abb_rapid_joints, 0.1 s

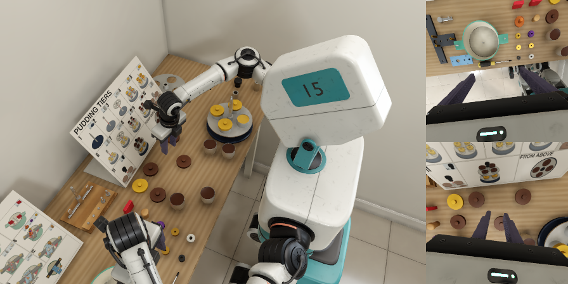R joints 100 20 -100 82 -87 82 -104, 542 -84 94, 13 -2 -99, -25 -97 -1, 36. L joints 130 75 -98 110 112 -115 40, 346 379 261, 0 0 -100, 0 -100 0, 128. Torso joints 299. Base. Camera 110 541 1123, 22 -55 -80, -92 -38 1
T_ROB_R: MoveAbsJ [100.1,20.2,-100.0,81.9,-86.8,82.4,-104.2], vmax, fine, tool0;
T_ROB_R: g_MoveTo 36.1;
T_ROB_L: MoveAbsJ [130.1,75.1,-97.5,110.4,111.7,-115.3,39.6], vmax, fine, tool0;
T_ROB_L: g_MoveTo 128.0;
Set_torso [299.4];
Set_base [0.0,0.0,0.0];

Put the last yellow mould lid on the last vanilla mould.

T_ROB_R: MoveAbsJ [98.4,12.4,-99.9,75.0,-89.0,80.6,-108.8], vmax, fine, tool0;
T_ROB_L: MoveAbsJ [130.1,75.1,-97.5,110.4,111.8,-115.3,39.6], vmax, fine, tool0;
Set_base [0.0,0.1,0.0];
